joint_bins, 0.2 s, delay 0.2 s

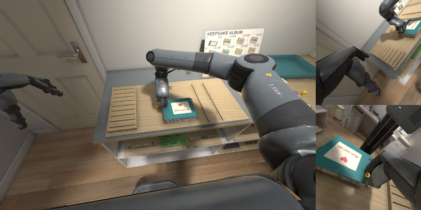R joints 79 39 -80 76 121 -98 -120, 530 -101 75, 1 -1 -100, -99 15 -1, 14, tips 16 31 123, 25 62 125, 6 61 125, -13 42 57. L joints 67 146 -64 136 -48 46 164, 372 295 307, 0 1 -100, -94 34 0, 96, tips 17 13 122, 29 -106 123, 6 -107 125, -18 -107 121. Torso joints 676. Base. Head -8 52. Camera 125 -10 574, 61 -9 -79, -14 -99 0

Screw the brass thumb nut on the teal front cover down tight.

121 155 129 157 131 177 189 0 128 129 127 128 127 127 128 128 128 128 128 128 128 128 128 128 128 128 128 255 128 128 128 128 128 128 128 128 128 128 128 128 127 128 128 128 128 128
